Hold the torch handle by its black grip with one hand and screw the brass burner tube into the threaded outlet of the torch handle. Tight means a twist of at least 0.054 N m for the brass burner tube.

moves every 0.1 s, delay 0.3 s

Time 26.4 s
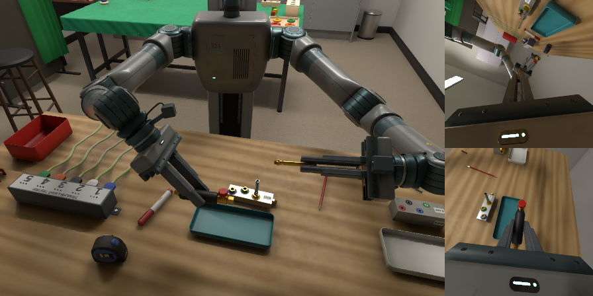C540 R487625358561577481479492402027e407606439 L540607364402508518491563423008e605614436

R525480520496499498500 L492499504502500500500
R520488511497499498500 L498499502
hold
hold
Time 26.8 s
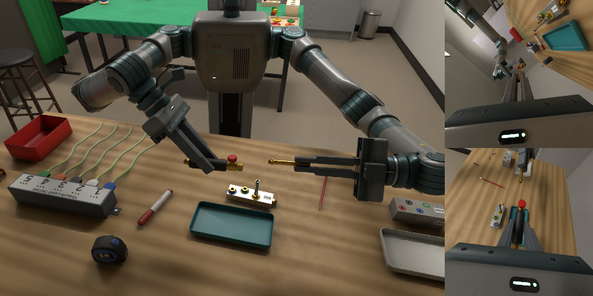C540 R493614371563574478480487403027e400604442 L537607364402508519496583444008e604616436

hold
hold
hold
hold
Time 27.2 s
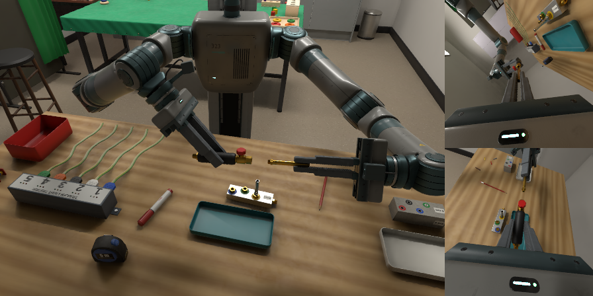C540 R497612372564573477481486403027e401603441 L537607364402507518496583444008e604616436

hold
R500499499
hold
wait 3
L488500505500499499500
